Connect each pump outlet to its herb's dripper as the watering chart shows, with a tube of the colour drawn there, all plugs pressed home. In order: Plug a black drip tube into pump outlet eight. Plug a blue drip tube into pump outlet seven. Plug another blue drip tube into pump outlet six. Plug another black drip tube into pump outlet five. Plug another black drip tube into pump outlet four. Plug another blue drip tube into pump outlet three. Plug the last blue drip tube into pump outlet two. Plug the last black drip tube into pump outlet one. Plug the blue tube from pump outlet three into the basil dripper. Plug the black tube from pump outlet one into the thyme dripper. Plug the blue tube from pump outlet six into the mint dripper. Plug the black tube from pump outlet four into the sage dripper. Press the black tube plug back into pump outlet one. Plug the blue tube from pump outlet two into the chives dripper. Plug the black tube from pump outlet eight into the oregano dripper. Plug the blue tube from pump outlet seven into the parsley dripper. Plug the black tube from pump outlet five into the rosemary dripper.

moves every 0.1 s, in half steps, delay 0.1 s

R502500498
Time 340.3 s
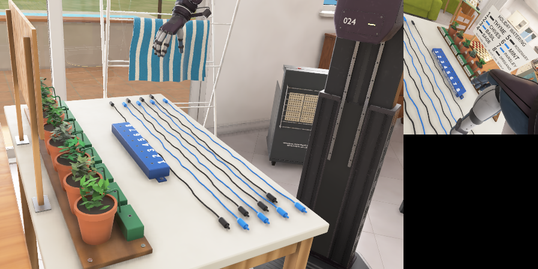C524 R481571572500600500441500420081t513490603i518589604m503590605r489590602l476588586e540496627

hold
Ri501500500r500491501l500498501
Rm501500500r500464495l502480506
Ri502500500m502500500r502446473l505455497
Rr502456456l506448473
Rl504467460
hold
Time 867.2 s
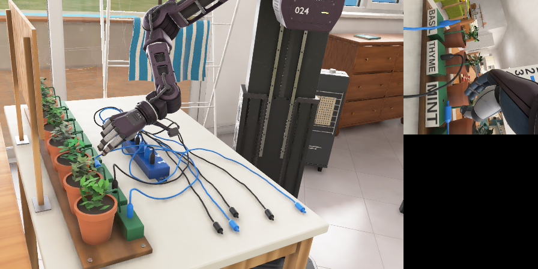C524 R452610464435576499466470411019t512523604i520555606m506554605r492534555l482533550e475546541

hold
R502500498500502500500
hold
hold
hold
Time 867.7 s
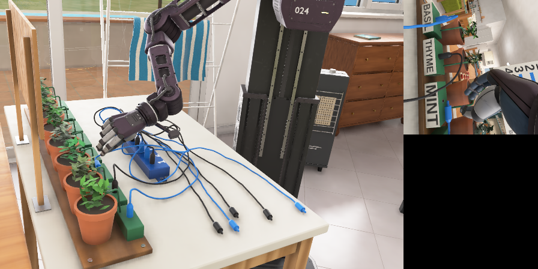C524 R452610464435576501464470412019t512523604i520555606m506554605r492534555l482533550e476547540

hold
hold
hold
hold
hold
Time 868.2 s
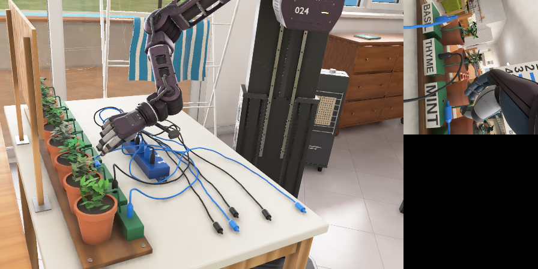C524 R452610464435576501464470412019t512523604i520555606m506554605r492534555l482533550e476547540

hold
hold
hold
hold
hold
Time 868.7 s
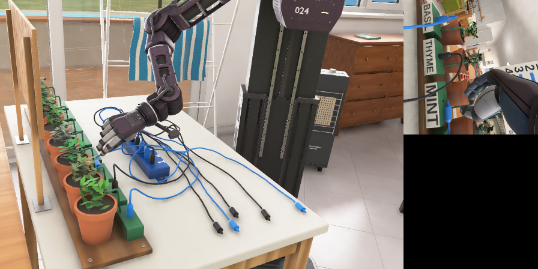C524 R452610464435576501464470412019t512523604i520555606m506554605r492534555l482533550e476547540

hold
hold
hold
hold
hold
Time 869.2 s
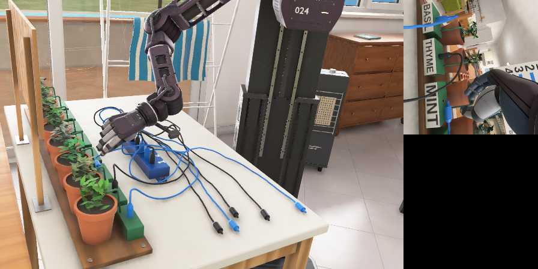C524 R452610464435576501464470412019t512523604i520555606m506554605r492534555l482533550e476547540

hold
hold
hold
hold
hold
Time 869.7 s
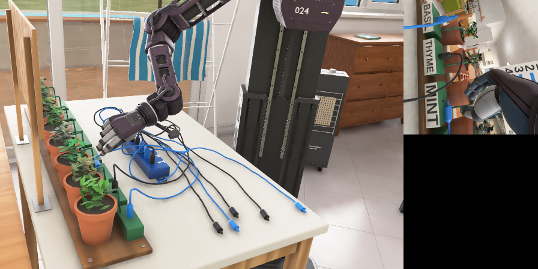C524 R452610464435576501464470412019t512523604i520555606m506554605r492534555l482533550e476547540

hold
hold
hold
hold
hold
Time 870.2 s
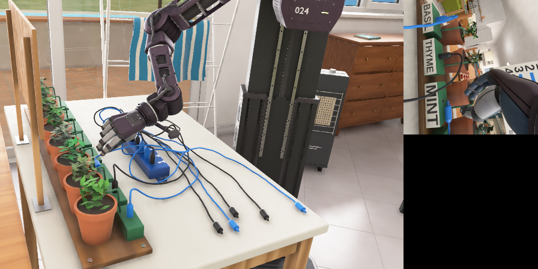C524 R452610464435576501464470412019t512523604i520555606m506554605r492534555l482533550e476547540

hold
hold
hold
hold
hold
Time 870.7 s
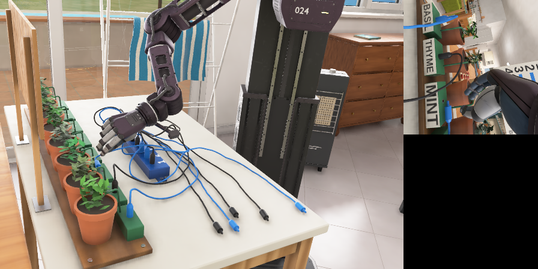C524 R452610464435576501464470412019t512523604i520555606m506554605r492534555l482533550e476547540

hold
hold
hold
hold
hold
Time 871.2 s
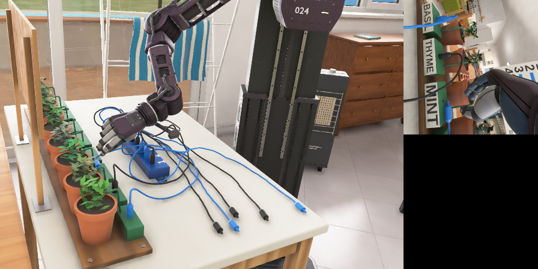C524 R452610464435576501464470412019t512523604i520555606m506554605r492534555l482533550e476547540

hold
R502500504496504496500t500501501i500499500
R502500508494508490500t501503500i500497499m500499500e494492504
R502500512490514482500t501512497i499493498m499494498r499500498l500500499
R500500516488518478500t500501500i500500499m500500501r499500500l500499500
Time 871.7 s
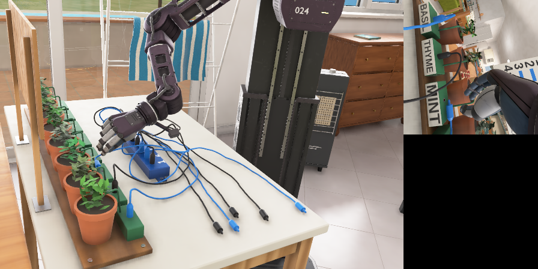C524 R452611465438579501459469414016t513525604i520553605m506554605r492534555l482533550e476546541

R498502518486520476500i500502501m500501501r500500501
R496504518484520474500l500500501
R492502516484520474500
R490502516484522474500
R486502516484522474500t500499500
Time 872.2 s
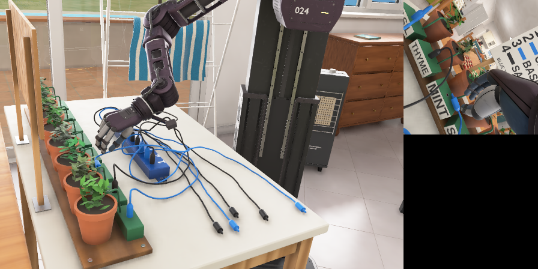C524 R451612470459591498437470429016t512526605i520554606m505554605r492534556l482533550e474544545

R484504514484522474500
R484504512484520474500
R484506508484520474500e494490506
R484510504484522474500
R484512498484522474500
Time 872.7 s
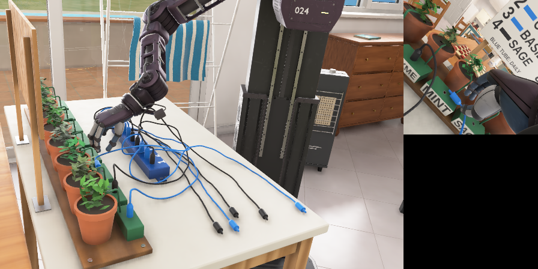C524 R447614472480597490419477446017t512525604i520554606m505554605r492534556l482533550e473542548

R488518492486520474500
R490520490488516480500
R494522490494510488500
R498524492
R500522494500500500500
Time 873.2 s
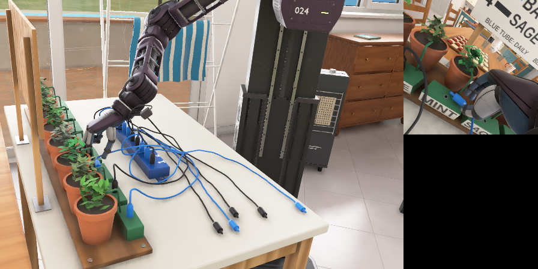C524 R445619470493598483411486457017t512525604i520554606m505554605r492534556l482533550e476546546

R502516496
hold
hold
hold
hold
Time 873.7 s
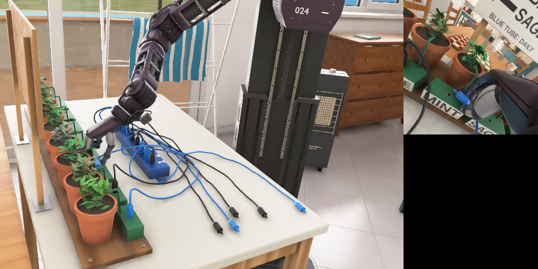C524 R445621470493598483411486457016t512525604i520554606m505554605r492534556l482533550e477547545

R502502498t500501500i500498500m500499500
Rt501508498i500495498m500495498r500500499l501500499
R502504500t502519494i499489497m499490496r500500497l501500498
Rt503521492i498489496m499490495
Rt502516494m500494498l500500498
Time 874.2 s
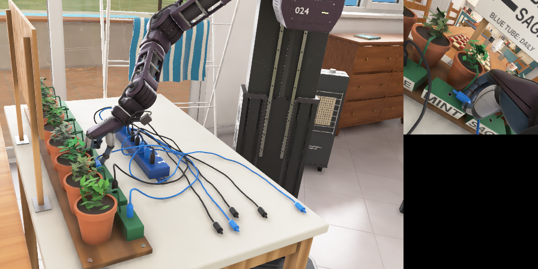C524 R445622469493598483411486457008t513530603i520551605m505549604r492534553l483533549e477548545

Rt502516494i498489496m500494498r500500498l500500498
R500500502t502514495i499490496m500495498r500500498
R500500504t501510497i499493498m500496499r500500498l501500498
R500500508t501506498i499495498m500498499r500500498
R500500508t500504499i499496499m500499500r500500498l500500498
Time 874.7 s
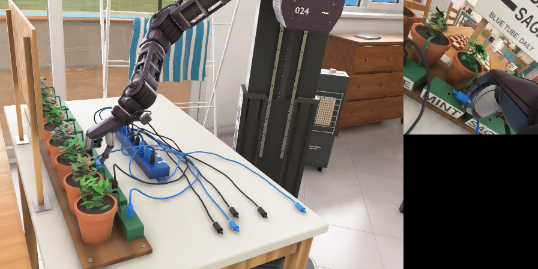C524 R444622470493598483411486457008t512530604i520551605m505549604r492534551l483533546e477547546

R498500508t500502499i500497499m500501500r500500498
R498500508t500501500i500498500r499501499l500501499
Rt500501500l500501500
Ri499497499r500501501l500501501
Ri499497499
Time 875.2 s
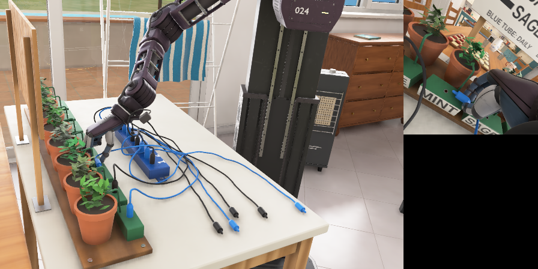C524 R444622472493598483411486457010t512529604i520552606m505550604r491535549l482534545e477547547

Rr500500501l500500501
R502502500t500501500r500500501l500499501
R502500500i500499500
Rt500500499i501500500r500500499l500500499
R502498500t500498500i500502500m500502500r500500499l500501499
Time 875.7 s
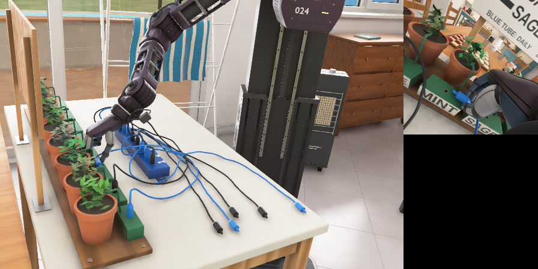C524 R444622472493598483411486457010t512529604i520552605m505550604r492535551l482533546e477547547

Rt500498500
R502496496500500498500m500502500
R504496492502498494500t500499500
R506498488504496490500t500499500m500501500r500500502l500500501
R506500488504494490500t500498501m500501501r500500503l500500502
